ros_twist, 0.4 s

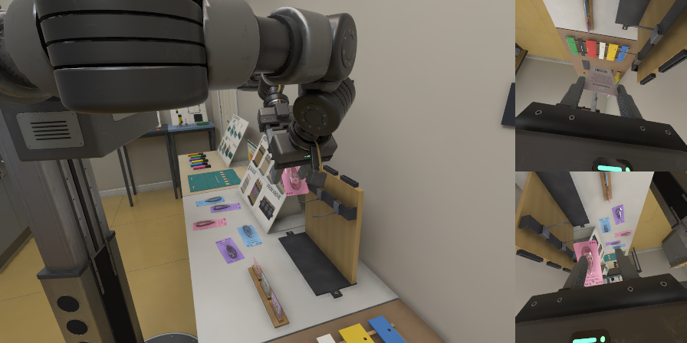R 512 -179 335, -18 61 -77, -96 -29 -1, 50. L 523 -55 354, 12 -67 -74, 99 17 1, 57. Base. Camera 448 -710 543, 0 94 -34, 100 -2 -5

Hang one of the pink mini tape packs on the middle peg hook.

right_twist: {linear: {x: -0.180, y: 0.017, z: -0.196}, angular: {x: -0.83, y: -0.29, z: 0.18}}
right_gripper: {position: 0.050}
left_twist: {linear: {x: -0.013, y: 0.037, z: -0.089}, angular: {x: 0.51, y: -0.05, z: -1.12}}
left_gripper: {position: 0.051}
cmd_vel: {linear: {x: 0.000, y: 0.000}, angular: {z: 0.000}}
